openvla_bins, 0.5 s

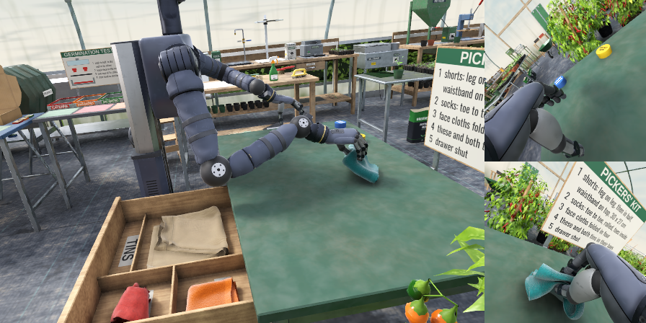R 387 -24 1069, 59 73 35, 80 -45 -41, 8, tips 15 31 126, 21 53 126, 4 55 126, -13 49 121, -28 49 109. L 235 -204 1512, 34 86 39, -93 37 1, 88, tips 15 5 124, 21 -98 126, 4 -99 126, -13 -99 122, -27 -99 105. Base. Camera 1317, -9 -92 -38

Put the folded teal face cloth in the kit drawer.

110 121 101 130 139 132 1 128 128 128 128 128 128 128 128 128 128 128 128 128 128 128 128 128 128 128 128 128 235 128 128 128 128 128 128 128 128 128 128 128 128 128 128 128 128 128 128
